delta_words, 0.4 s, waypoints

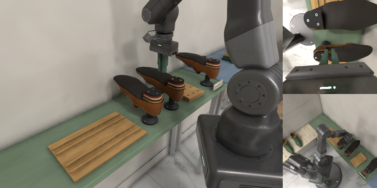R 87 321 759, 0 100 0, -70 0 71, 10. Camera 519, 0 50 86, 100 0 0

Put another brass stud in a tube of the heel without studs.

R left 36 down 2 near 77 tipaway 0 close 10
